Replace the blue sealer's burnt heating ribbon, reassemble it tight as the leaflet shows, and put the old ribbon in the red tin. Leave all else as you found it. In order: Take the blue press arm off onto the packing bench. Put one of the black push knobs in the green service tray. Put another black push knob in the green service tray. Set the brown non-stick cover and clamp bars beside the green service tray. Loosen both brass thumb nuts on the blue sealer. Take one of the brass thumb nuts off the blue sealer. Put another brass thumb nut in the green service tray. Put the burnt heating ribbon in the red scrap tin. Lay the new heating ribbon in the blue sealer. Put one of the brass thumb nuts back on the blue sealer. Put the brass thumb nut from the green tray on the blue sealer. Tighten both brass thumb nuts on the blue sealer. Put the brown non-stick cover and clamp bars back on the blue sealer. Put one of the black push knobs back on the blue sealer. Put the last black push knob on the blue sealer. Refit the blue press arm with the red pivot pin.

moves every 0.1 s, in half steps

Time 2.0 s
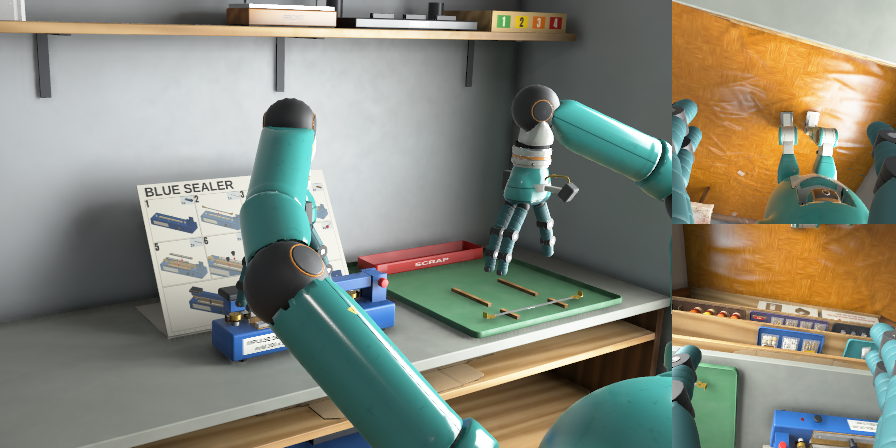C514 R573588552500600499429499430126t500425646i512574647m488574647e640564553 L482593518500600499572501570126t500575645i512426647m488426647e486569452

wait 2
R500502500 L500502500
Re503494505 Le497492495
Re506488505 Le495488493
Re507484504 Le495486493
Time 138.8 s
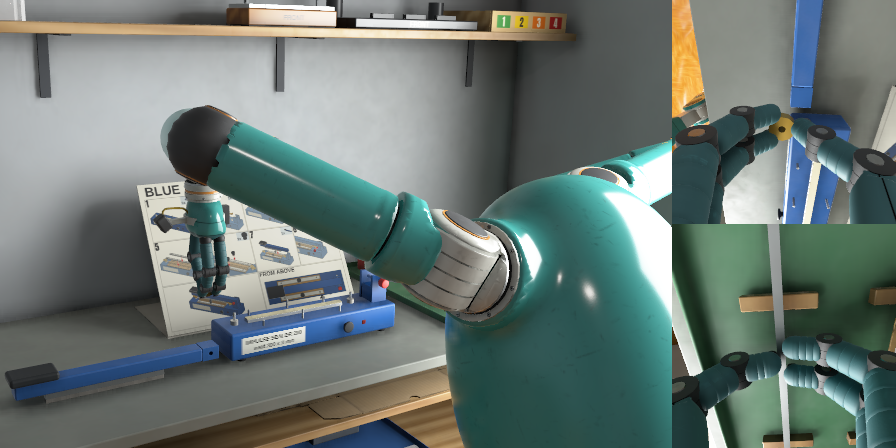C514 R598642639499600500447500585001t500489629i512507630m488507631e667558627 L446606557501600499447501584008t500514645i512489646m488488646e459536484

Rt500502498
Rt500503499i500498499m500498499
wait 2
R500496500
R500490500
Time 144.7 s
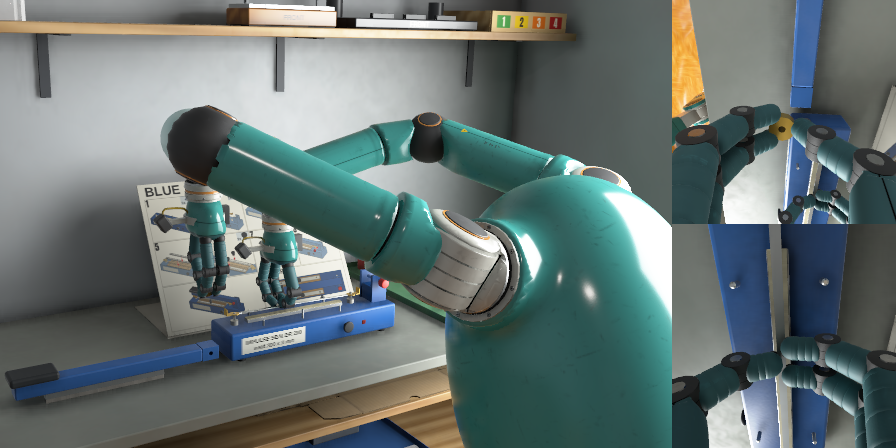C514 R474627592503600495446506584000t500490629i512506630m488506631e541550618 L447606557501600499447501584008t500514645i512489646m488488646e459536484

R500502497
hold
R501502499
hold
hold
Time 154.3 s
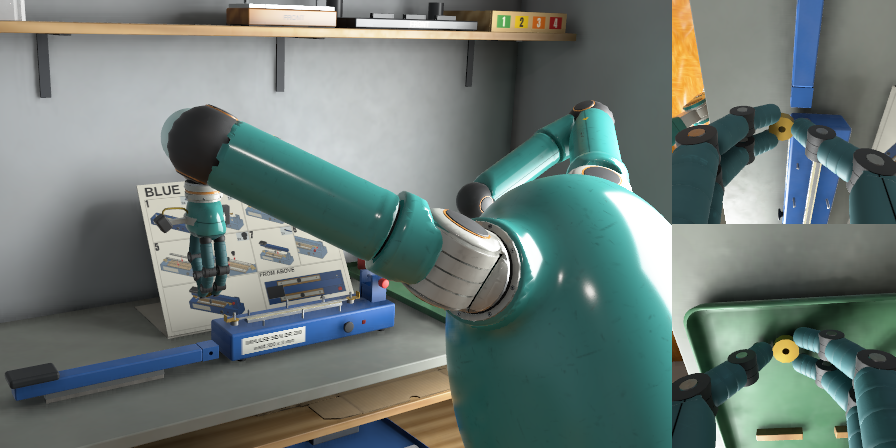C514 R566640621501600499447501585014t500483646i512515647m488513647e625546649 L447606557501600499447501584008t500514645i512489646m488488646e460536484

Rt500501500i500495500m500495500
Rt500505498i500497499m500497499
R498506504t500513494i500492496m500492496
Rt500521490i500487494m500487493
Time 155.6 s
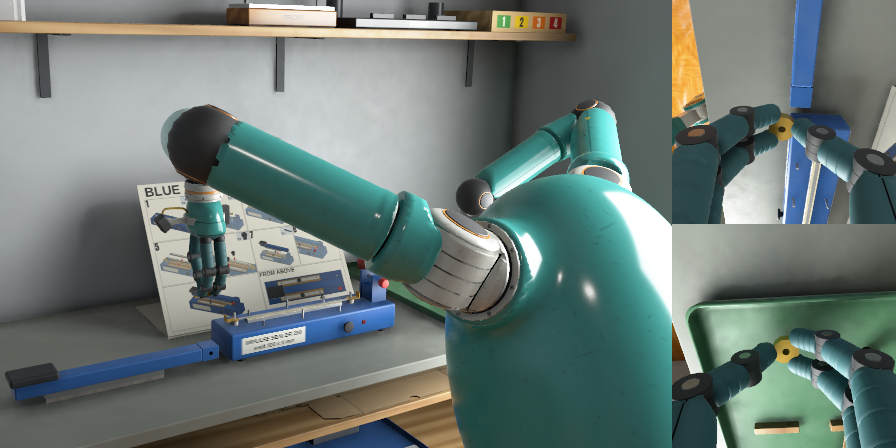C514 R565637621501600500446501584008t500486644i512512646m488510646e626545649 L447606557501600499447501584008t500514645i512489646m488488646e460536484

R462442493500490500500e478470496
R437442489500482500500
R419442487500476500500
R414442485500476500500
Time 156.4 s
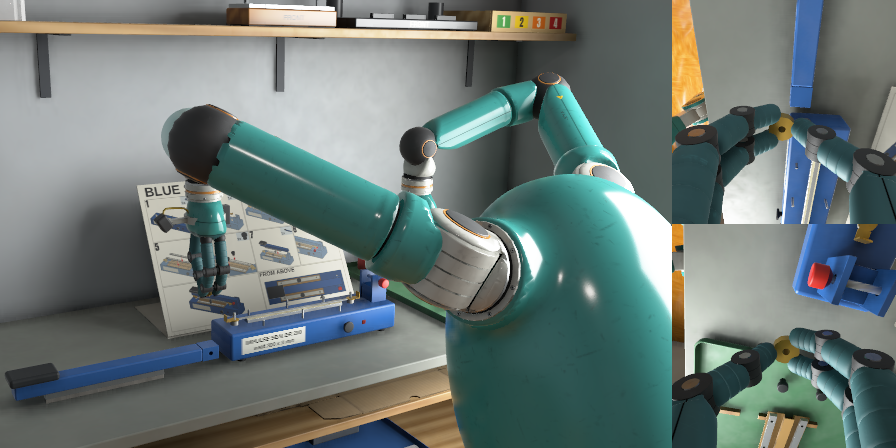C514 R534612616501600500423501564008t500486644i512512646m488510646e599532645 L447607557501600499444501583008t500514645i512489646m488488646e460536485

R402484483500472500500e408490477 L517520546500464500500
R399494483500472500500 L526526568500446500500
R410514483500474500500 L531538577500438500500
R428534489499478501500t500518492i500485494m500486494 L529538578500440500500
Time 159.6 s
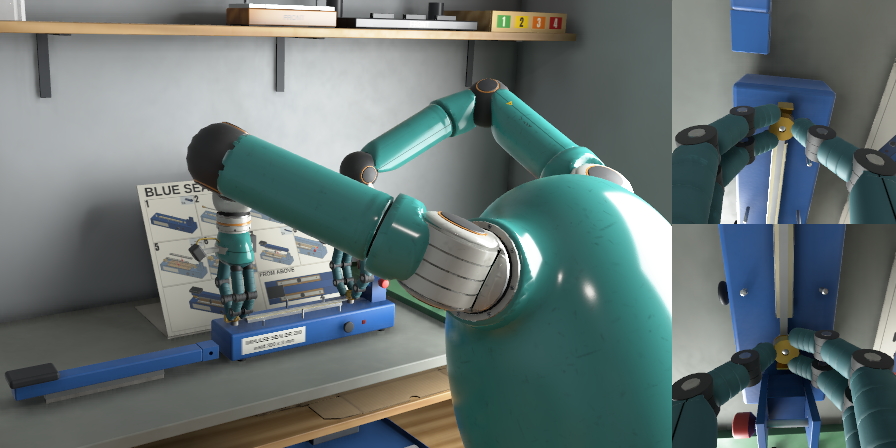C514 R507624612497600502446497584008t500486645i512512646m488510646e571536638 L455625579500600499445501584008t500514645i512489646m488489646e461544508

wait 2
Rt500514494i500489495m500489495 Lt500485494i500511496m500513495
Rt500505499i500496499m500496499 Lt500495498i500504499m500504498
Rt500499500i500501500m500501500 L500498500t500501500i500499500m500499500
Rt500498500i500502500m500502500 Lt500502500i500498500m500498500
Rt500497500i500503500m500503500 L500500500t500503500i500497500m500497500
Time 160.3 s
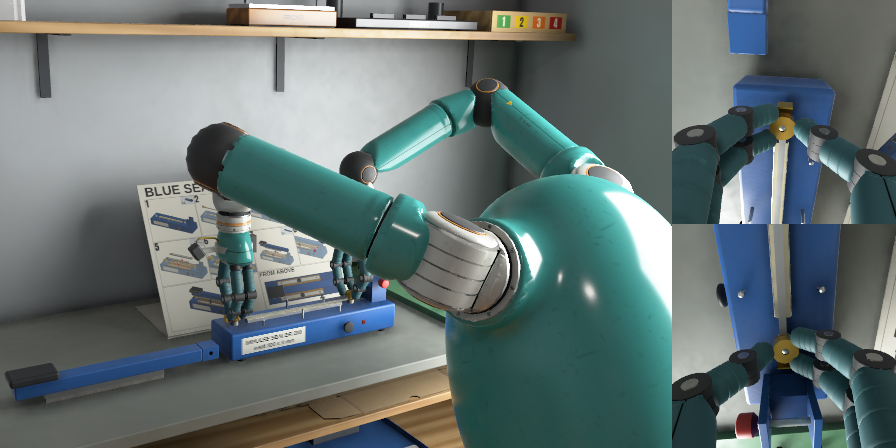C514 R507624612497600502447497585012t500484645i512513646m488512646e571535638 L455625579500600499446501584012t500517646i512487646m488487646e460544508

Lt500503500i500497500m500497500
Ri500502500m500502500
Rt500500499
Ri500501500m500503500 Li500498500m500498500
Rt500499500i500502500m500504500 Li500497500m500498500
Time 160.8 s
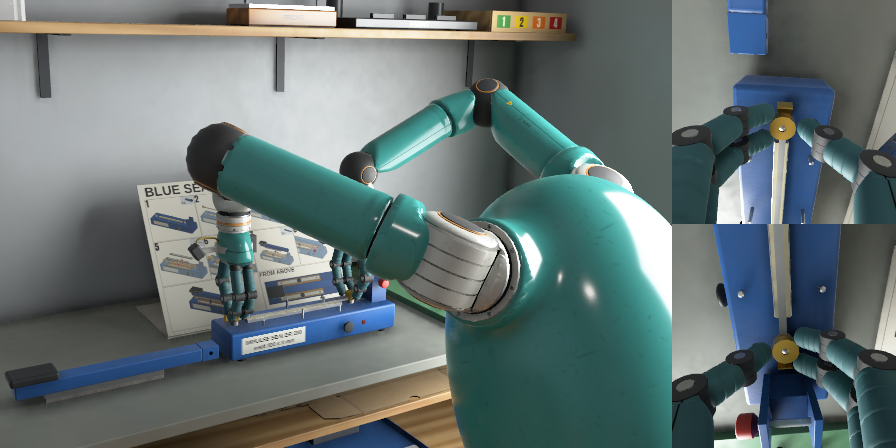C514 R507625612497600502447497585016t500482645i512516646m488515646e571536638 L455625579500600499446501584018t500519646i512484646m488484646e460544508

hold
hold
R500498500i500501500 L500498500m500499500
R499492499497500500500 L500486500
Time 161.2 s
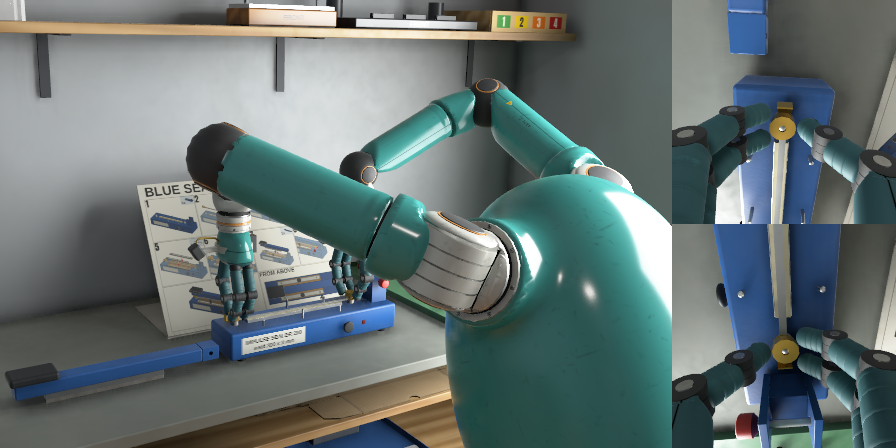C514 R507624612497600502447497585020t500481645i512518646m488518646e571536638 L455625579500600499446501584020t500519646i512482646m488482646e460544508

R499484499496500498500 L501476501
R500482500496500496500 L501480501
R499484499496500496500
R499490499
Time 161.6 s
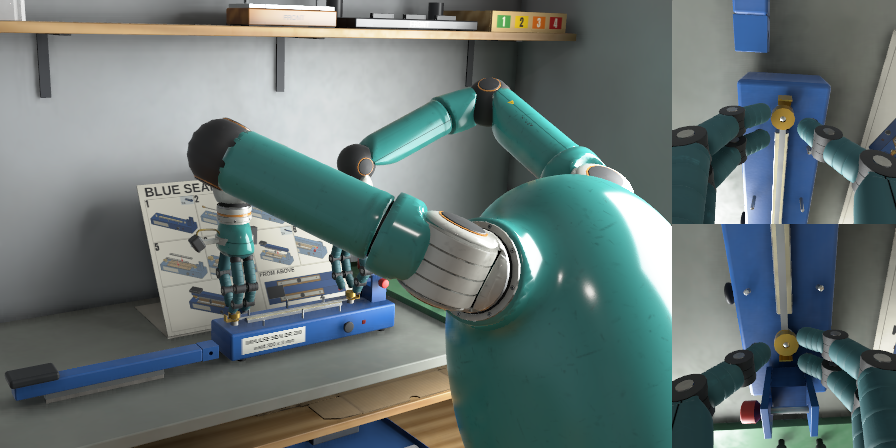C514 R507621611500600499447501585020t500481645i512518646m488518647e571535638 L455621579500600499446501584020t500519646i512482646m488482646e461543508

hold
hold
hold
R499498499508500491500t500504500i500496500m500495500 L500498500503500513500t500494499i500504500m500504500
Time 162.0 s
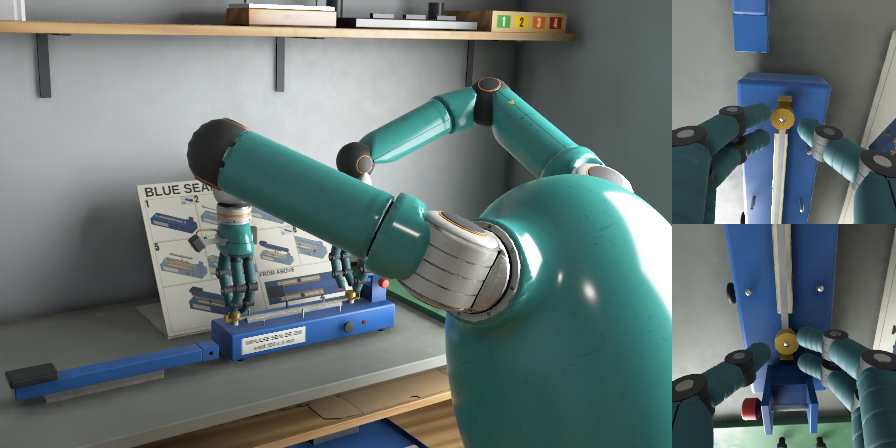C514 R507620611501600499447501585020t500481645i512518646m488518647e572535638 L455621579499600499446500584020t500519646i512482646m488482646e461543508

R499498499514500480500e458488468 L501498501506502524500
R497496497517500474500m500495500 L503496500507502529500i500504500m500504500
R499496499517500474500t500504500i500496500m500495500 L501498499507500529500t500496500i500504500m500504500
R499496499516500475500t500504500i500496500m500495500 L501496501507500529500t500496500i500504500m500504500
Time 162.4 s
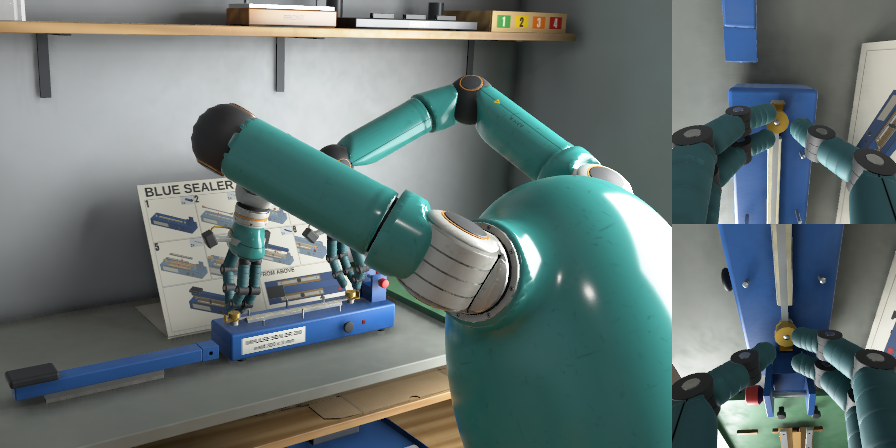C514 R507620611519597511447500585010t500486645i512513646m488512647e561534631 L455620579477597504449485584009t500513645i512487646m488486646e463538507

R499500499513492475500i500496500 L501498501507496526500i500504500m500504500
R500500500499454477500i500499499m500498499 L500498500510480515500t500498499i500502499m500502499e511482506
R501498501479414479500t500509496i500493497m500493497 L499500499514462504500t500491496i500507497m500507497
R503498503469396480500t500502500i500499500m500498500e503520516 L500500500516454500500t500499500i500501500m500501500
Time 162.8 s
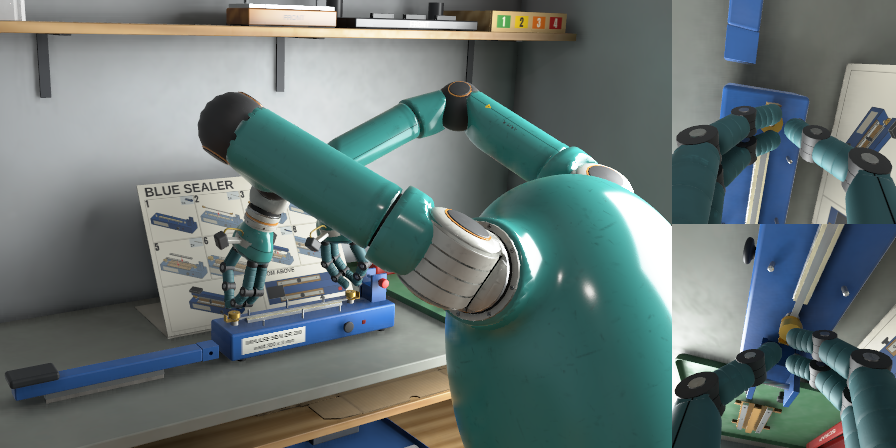C514 R508619611528595516417515554000t500492643i512509645m488507645e556536627 L454620580467594506435473571000t500507643i512492645m488491645e465534507

R501502504469394480500t500507497i500494498m500494498 L501504499516454497500t500494498i500505499m500505499
R500500503469392480500t500510495i500492497m500491496 L499500499517454495500t500491496i500508497m500508497
R500502503469390480500t500499501i500501501m500501501e502518511 L499500499517454495500t500503502i500499501m500499501
R500504503467390478500t500494503m500505502 L499502499514454495500t500506503
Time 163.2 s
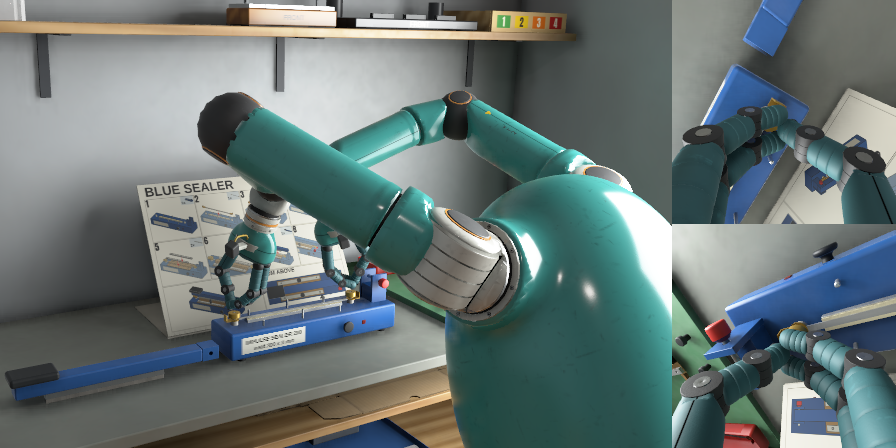C514 R508619612528595517409531473000t500495643i512506645m488505645e556541631 L454620579467594507415467541000t500505643i512494645m488494645e465534507

R498500504469392480500 L500502500514454495500
R497502503469392480500e501520510 L500504497516454497500
R497498503469392480500t500499501i500501501 L499498499516454497500
R497498500469392480500 L499498499516454497500e505492503
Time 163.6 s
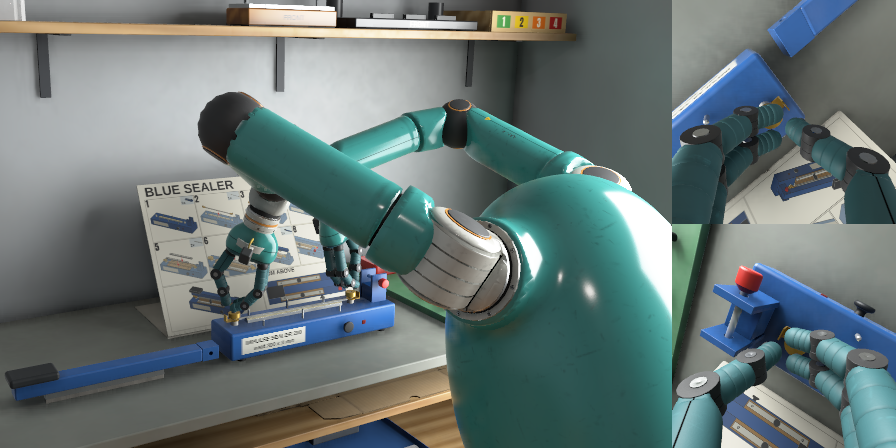C514 R507619613528595516464526410002t500489645i512509646m488509646e557546633 L454620579468594506406467506002t500510645i512491646m488491646e465534507

R499500501470392478500 L500498500516454497500
R497500500469390480500e498514504 L501498499516454497500
R496500498467390478500 L501498499516454497500
R497502497467392478500 L500500497516454497500
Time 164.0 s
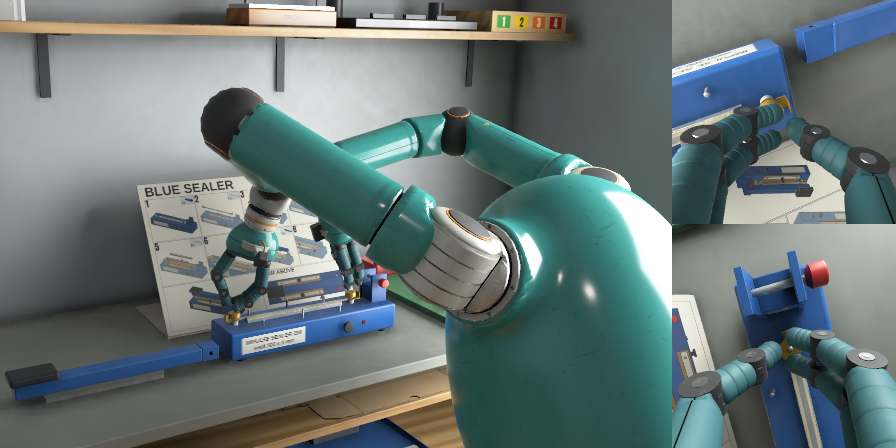C514 R507619613528595516545502411002t500490646i512509647m488509646e556549634 L454620579467594506410471469002t500510645i512491646m488491646e466533507

R499504499469392480500e497514503 L500500497516454497500
R497502500469392480500 L500500500517454495500
R499500499469392480500 L500500500517454495500
R500502497469392480500e500512503 L501500499516452497500
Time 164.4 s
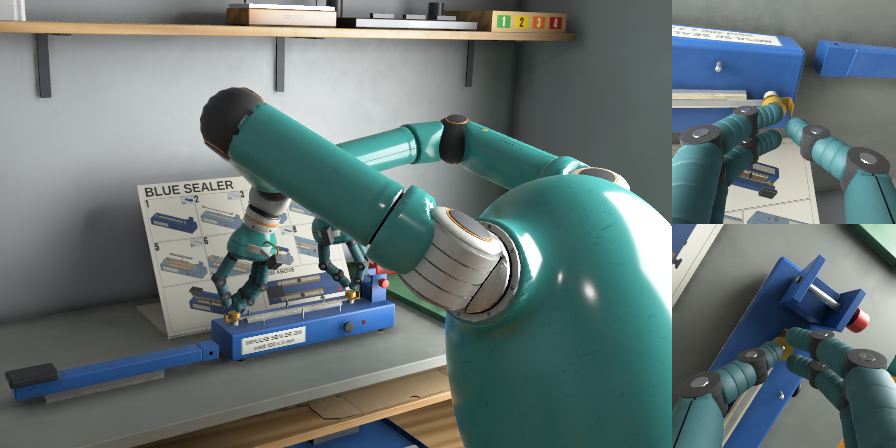C514 R506620612528595516593477473002t500490646i512509647m488509646e556553635 L454620579468594507426479436002t500510645i512491646m488491646e465532507

R500500497471400483500 L501502499514456498500
R500506497482436489500 L501508499509474498500
R501516499 L500516500
R500514500500502500500 L499512501499506501500
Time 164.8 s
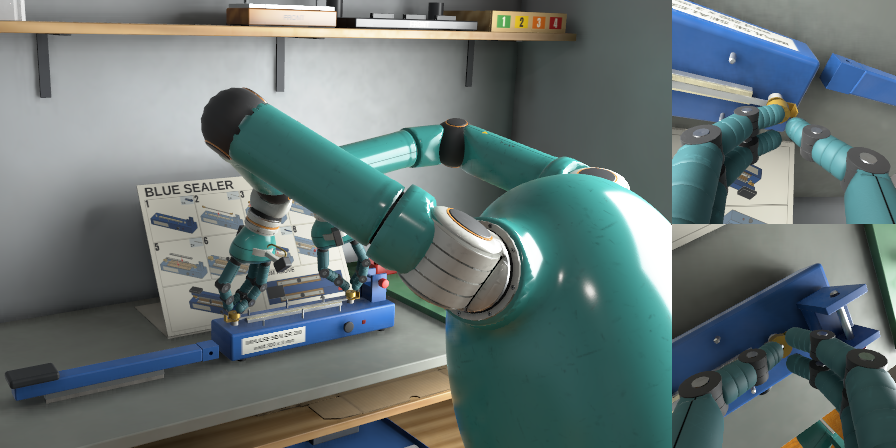C514 R506621612527595517595471512001t500491645i512509647m488509646e556555635 L455621579468594507437483424001t500510645i512493645m488491646e466533508

R500510500504516502500 L497510500494518502500
R501510501514548506500t500498501 L496510498483548505500i500497502
R503510503523580514500t500497501e499492499 L494508500471578507500i500496503e498502504
R502508506530600519500t500495502e501486499 L496508501464598508500e497504503
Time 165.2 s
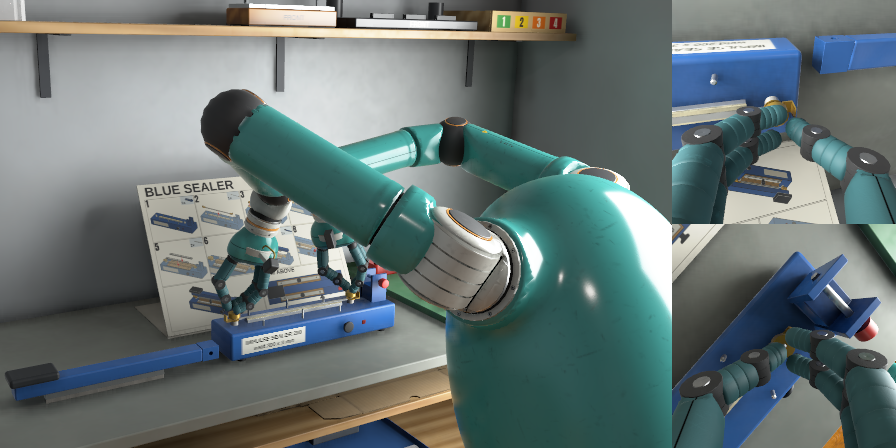C514 R506622612527595516593479469000t500494643i512509647m488509646e555554635 L454622579467594507413473460000t500510645i512494645m488491646e465533508

R504506507533610519500t500494503e501486499 L499508501461608508500i500494504e496506504
R504504507533612519500t500493503e501486499 L496508501460610509500i500493504e494504502
R502504506531612520500t500493503e503486497 L496506501460610509500i500493504e497508500
R502504506533612522500t500497501 L497506500460612509500i500493503
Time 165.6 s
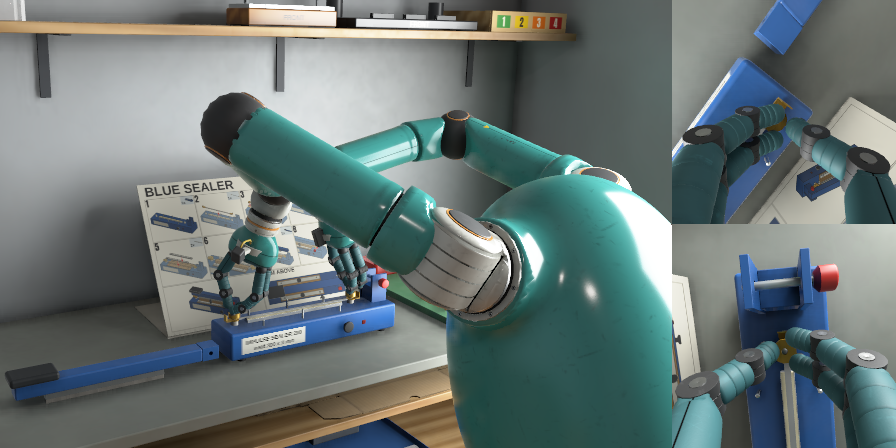C514 R507621612528595516541503409006t500487646i512509647m488512647e556551634 L455622580468594506416468543001t500510645i512492647m488492646e465534509

R500506506534610520500t500501500 L499506501461612508500m500498501
R501508507534612520500t500503499m500496500e500484494 L499506501461610508500i500494502m500497502e500504500
R501510507534614520500m500495500e502478493 L499506501461610510500
R504510507534612520500m500495500 L500506500461612510500m500494503
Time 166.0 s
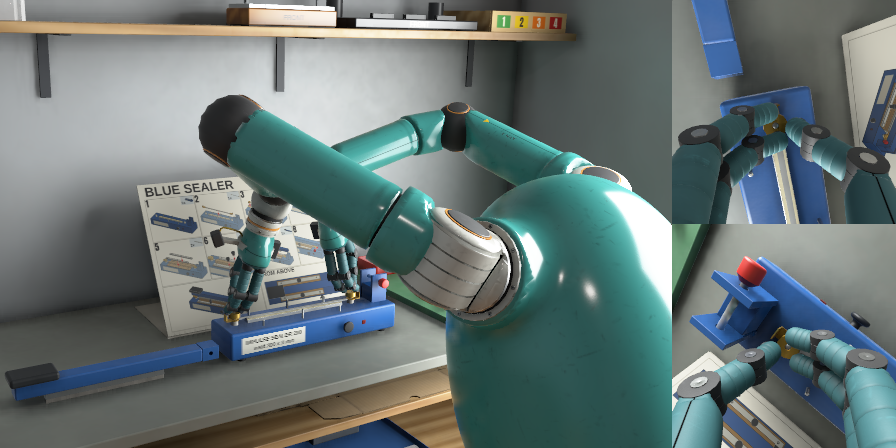C514 R506621612527595516460526412003t500489646i512509647m488510646e556547633 L455622580467594507478485596001t500510645i512487648m488497644e465535509

R508512506533612519500m500495500 L500506497460612509500i500501499m500491504
R507508502533612519500e500484494 L500506497460612509500i500504498m500488505e496502501
R503504500534612520500e498478489 L499508496460610509500m500486506
R501502499533612522500i500502501m500502501 L498508494460610509500i500503499m500485506
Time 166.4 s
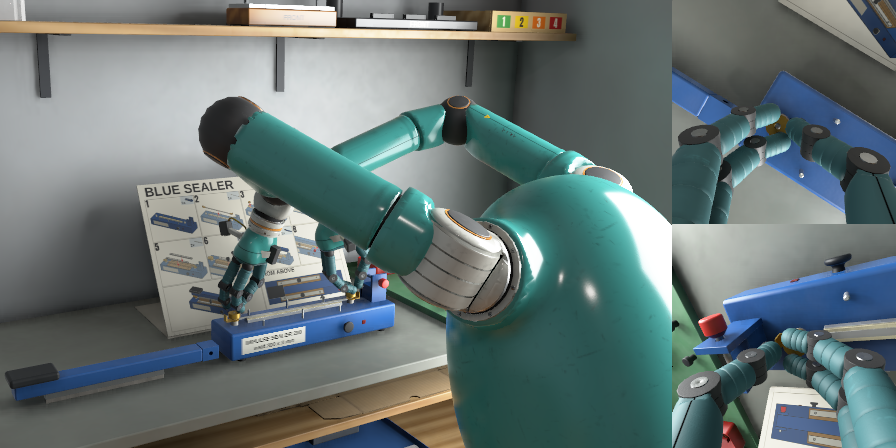C514 R508622612528595517408531478000t500489646i512506645m488506646e556544631 L456622580468594507556514582000t500510645i512489647m488498643e464536509

R500502500533612522500i500504502e501482492 L496508493460610509500m500483507
R497502500533612522500m500502500 L495506494461612510500m500482507
R496502498533610522500i500507503m500502500e497476484 L493506495463612509500m500481507
R496504498531610520500i500509503 L496506496461612508500m500490503e497502497
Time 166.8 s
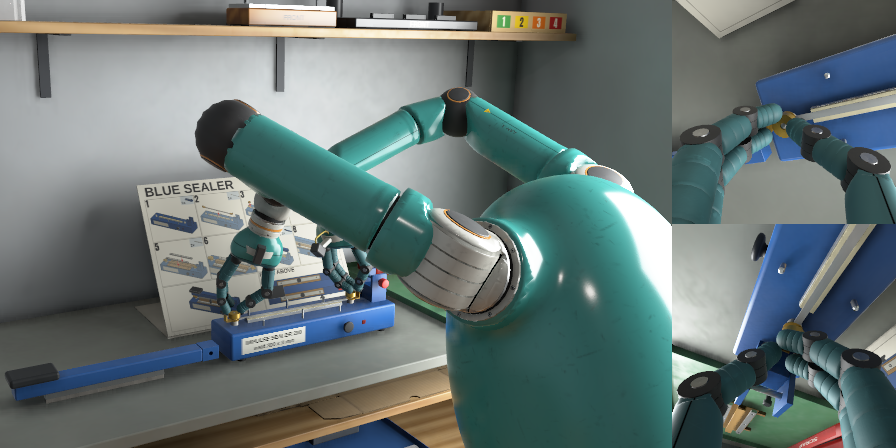C514 R508622611528595516421513560000t500490645i512503644m488508647e555539629 L456622580468594507594532509007t500510645i512490647m488481650e463537508

R496504498531610520500i500511504 L496504493460610509500m500505498
R496506501533608522500i500513505 L493506495461610510500m500510496
R497510503533608519500i500513505e493482483 L493508495460610509500
R497508503533610519500i500515506e492478475 L490508495460610509500e497502500
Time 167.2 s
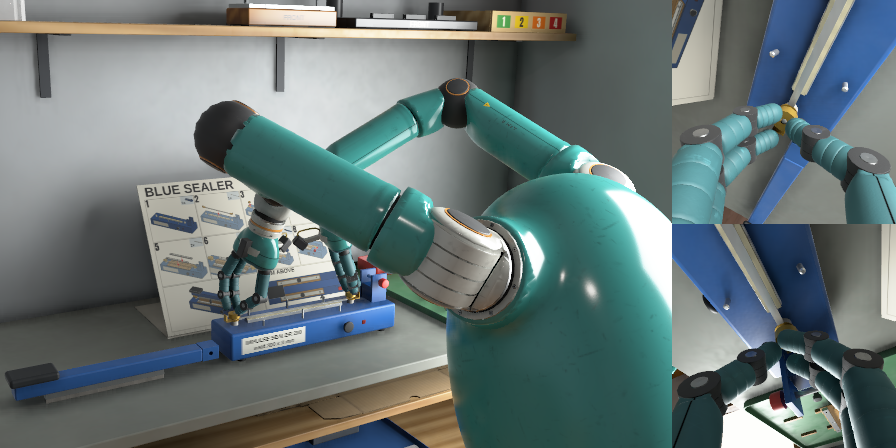C514 R507622611528595516490486599000t500490645i512504644m488509647e554535625 L456622578468594506566527430003t500510645i512490647m488489647e463537507

R497506505533610519500i500516507e493480477 L490508498460612509500e497500500
R498504507531610520500i500515506 L492506499461612510500m500501500e497504500
R498504507531604520500i500513505 L493506498463604509500t500502501
R497500505522566513500i500497499 L496504498476566506500t500501501
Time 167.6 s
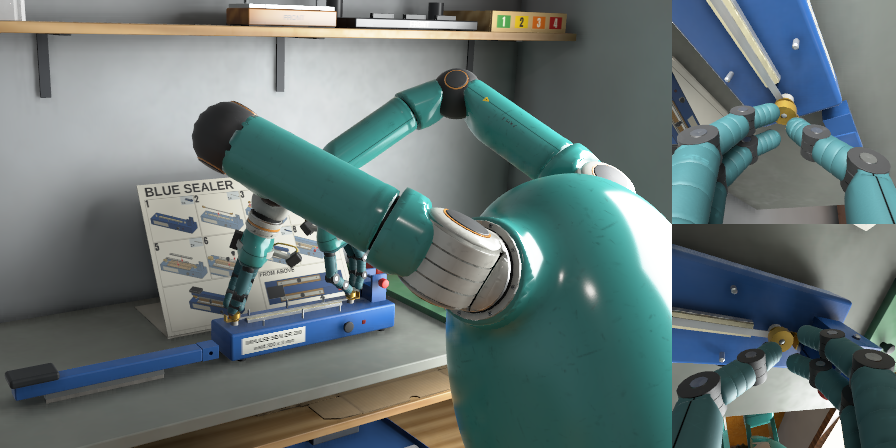C514 R506622611528595516562470572007t500490645i512519650m488509647e553530620 L455622578467594507497506400004t500511646i512488647m488490647e463537506

R501500504508526503500i500492497 L499502499489528502500
R501494504i500491497 L499494499i500504499
R501488504500498500500i500494498 L499490499499498499500t500499499
R500490503500496500500 L499492499i500505499
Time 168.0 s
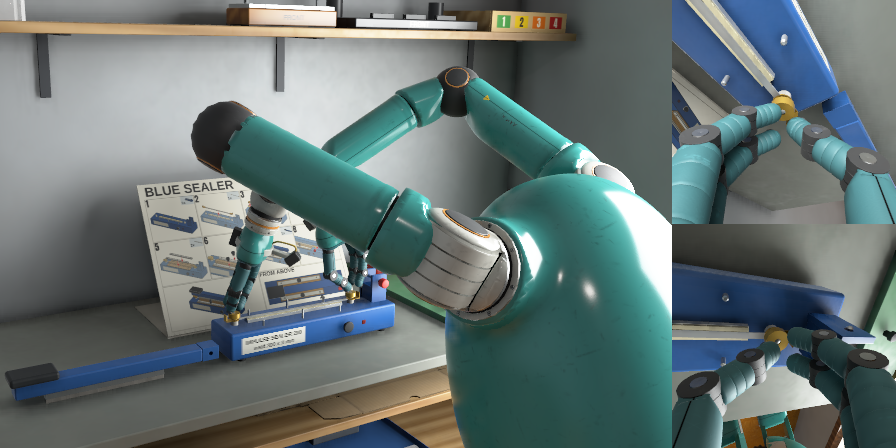C514 R506620612528595516566469568004t500489646i512510647m488509647e553529620 L455621578468594506492504400003t500510646i512491647m488490647e463537506

Li500502499
hold
Li500499500
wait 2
R500502497486454491500e501508507 L501502501516456497500e504494504
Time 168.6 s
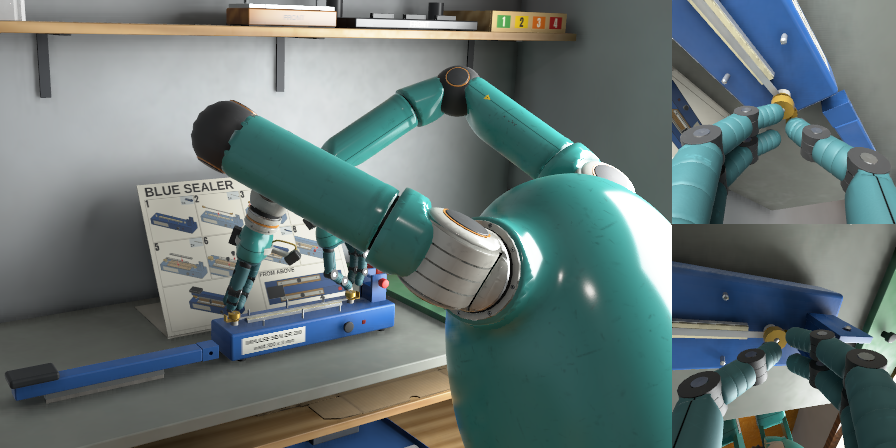C514 R506620612528595517565469569003t500489646i512510647m488509647e553529619 L455620578468594506492504400002t500510645i512491646m488490647e463537506

R502502496473408481500 L504502502532410493500
R503502500469394480500 L504502502537392494500
R503502500469392480500e506520522 L503498503539392492500
R503502500467392478500 L503500503537392491500e503494500
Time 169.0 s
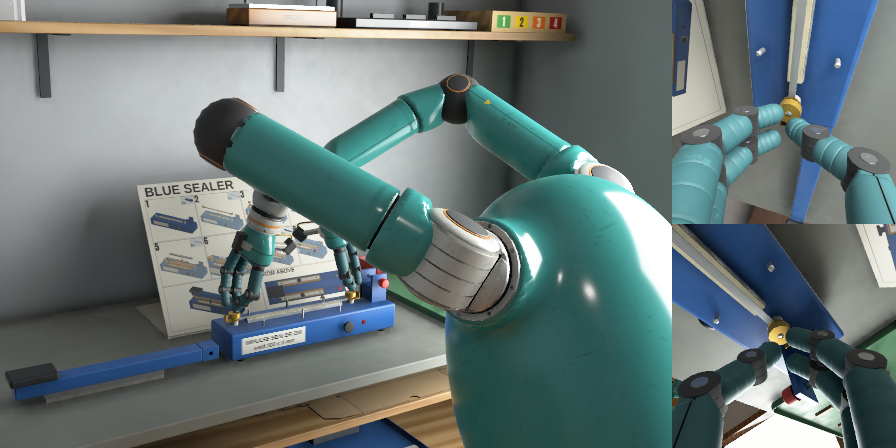C514 R507620611528595517496484599003t500489646i512510647m488509647e554533624 L455620579467594506560526425002t500510645i512491646m488490647e463536506

R503498500467392478500 L501500501537390491500
R503496503467390478500 L500500503539390492500
R503498503469390480500e505520517 L500502503539392492500e501498501
R500500503469392480500 L500502503537392491500
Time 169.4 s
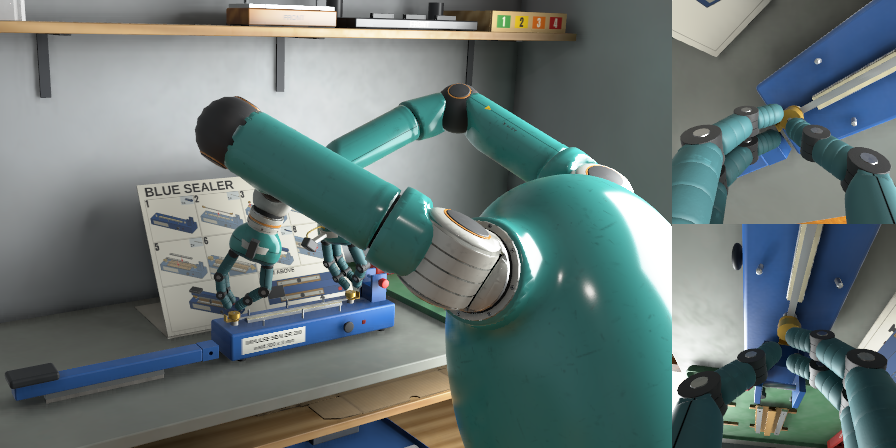C514 R508619612528595517424511565003t500489646i512510647m488509647e556538628 L456620579467594506594533501002t500510645i512491646m488490647e464535507

R501500501467392478500 L500500503537390491500e505494506
R500502503467392478500e502518511 L499502501537390491500
R500504503467390478500 L499500501539390492500
R500500503469390480500 L497498503539392492500
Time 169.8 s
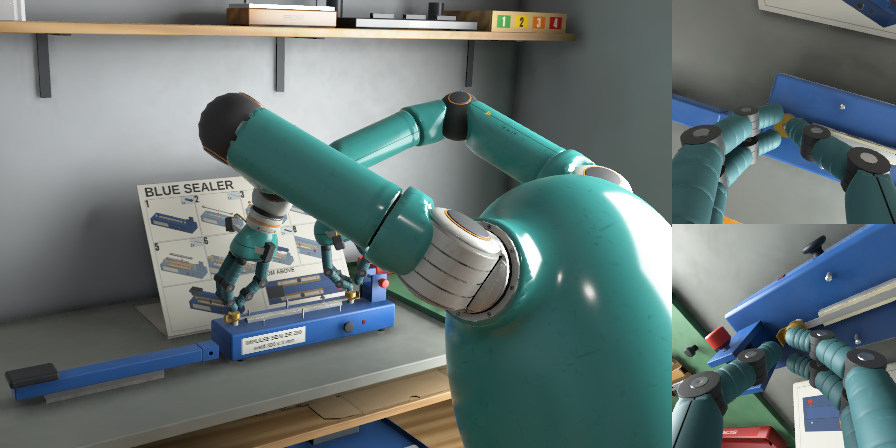C514 R508619612528595517406530485003t500489646i512510647m488509647e556542631 L455620580467594506561516578002t500510645i512491646m488490647e465534508

R500504503469392480500e501520510 L499500501537392491500
R497500503467390478500 L499498501537390491500
R496498501467390478500 L497498500537392494500e505492503
R499500501469392480500 L497502500537392491500
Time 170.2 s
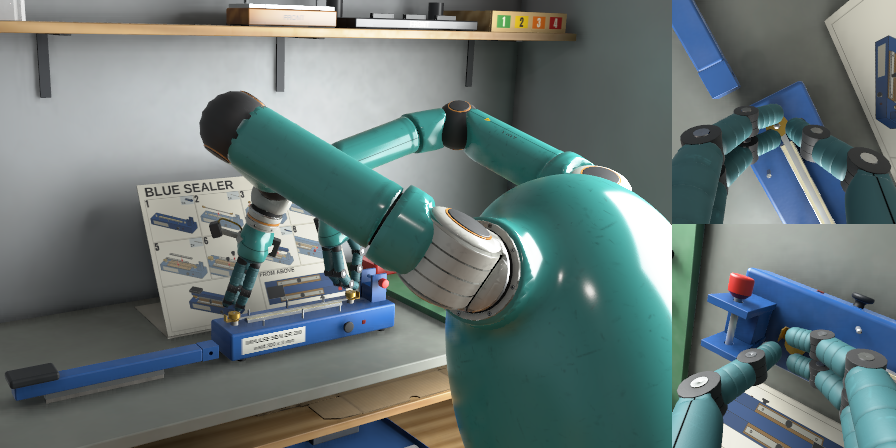C514 R507620613528595516454528416003t500489646i512510647m488509647e556547633 L455620580467594506485488598002t500510645i512491646m488490647e465533508

R499500501469392480500e500514506 L497500500537390491500
R497500500469390480500 L499498499539390492500
R496502498469390480500 L499502496539392492500e505492503
R496502498469392480500 L497502497537392491500
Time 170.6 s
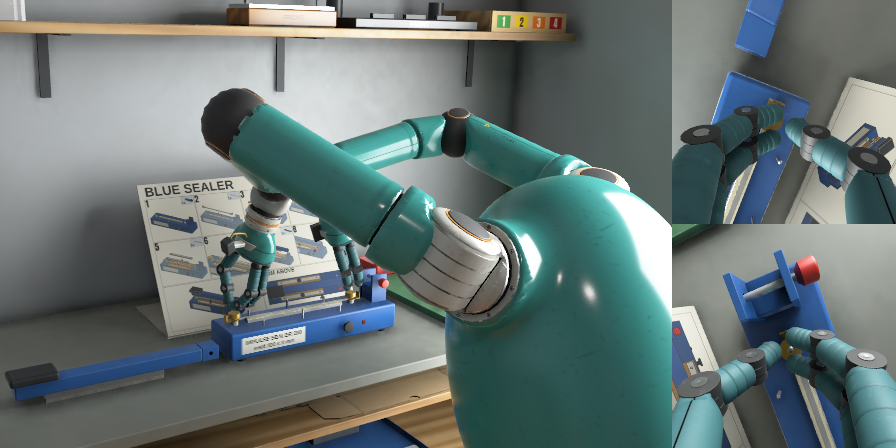C514 R507620613528595516535506406003t500489646i512510647m488509647e556550635 L454620579467594507419468550002t500510645i512491646m488490647e466532508

R497504497469392480500e496514501 L500502497537392491500
R499504499469390477500 L500500497537392491500
R499500499469390477500 L500498497537390491500e506490500
R500500497469392480500 L500498497537390491500
